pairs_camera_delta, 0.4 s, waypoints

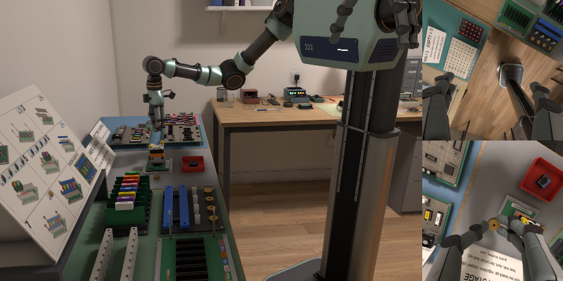R -212 -54 1353, 0 95 32, 55 27 -79, 12, tips 0 -15 145, 12 15 147, -12 14 147. L 271 -178 601, 1 94 33, -48 -29 83, 126, tips 0 75 145, 12 -74 147, -12 -74 147. Base. Camera 526, 0 -94 -33

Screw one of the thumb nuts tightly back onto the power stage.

R: position x=-6 y=+18 z=-70 rotation rx=-0.2 ry=-44.1 rz=-15.4 grip=-12 thumb thumb_x=+0 thumb_y=+11 thumb_z=-5 index index_x=+0 index_y=-9 index_z=-3 middle middle_x=+0 middle_y=-8 middle_z=-3 | L: position x=+0 y=+1 z=-1 rotation rx=+0.0 ry=+0.0 rz=+0.1 | base forward=+0 left=+0 turn_left=+0.0
